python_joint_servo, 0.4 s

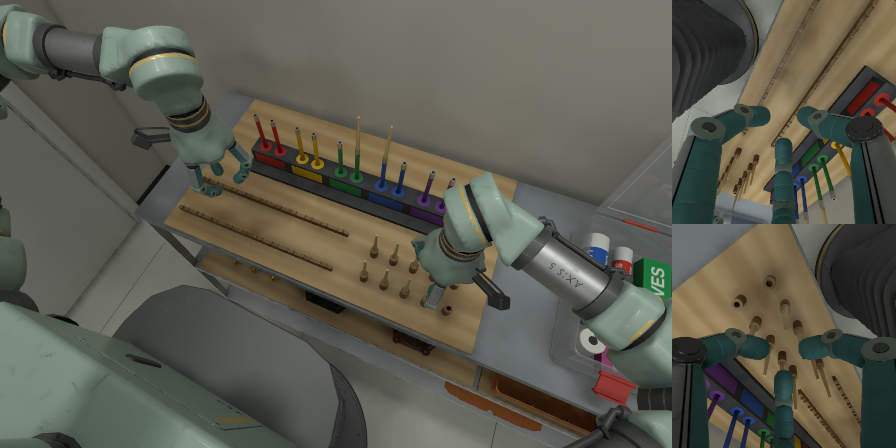R joints 86 48 -86 121 -129 113 94, 419 -211 949, 0 0 -100, -53 85 0, 30, tips 0 -23 132, 20 11 133, -20 11 133. L joints 107 47 -97 125 -111 107 105, 397 199 1031, 0 0 -100, 46 89 0, 30, tips 0 23 146, 20 -12 147, -20 -12 147. Torso joints 371. Base. Camera 161 -168 1565, 40 24 -89, 45 -89 -4
right.servo_j([1.497, 0.837, -1.499, 2.121, -2.252, 1.966, 1.647])
right.gripper.move(0.030)
right.move_thumb(0.000, -0.023, 0.132)
right.move_index(0.020, 0.011, 0.133)
right.move_middle(-0.020, 0.011, 0.133)
left.servo_j([1.870, 0.823, -1.689, 2.177, -1.942, 1.863, 1.838])
left.gripper.move(0.030)
left.move_thumb(0.000, 0.023, 0.146)
left.move_index(0.020, -0.012, 0.147)
left.move_middle(-0.020, -0.012, 0.147)
torso.move(0.371)
base.move(0.000, 0.000, 0.000)

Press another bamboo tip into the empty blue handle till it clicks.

right.servo_j([1.433, 0.854, -1.517, 2.132, -2.293, 1.919, 1.664])
right.move_thumb(0.000, -0.022, 0.132)
right.move_index(0.020, 0.011, 0.132)
right.move_middle(-0.020, 0.011, 0.132)
left.move_middle(-0.020, -0.011, 0.147)
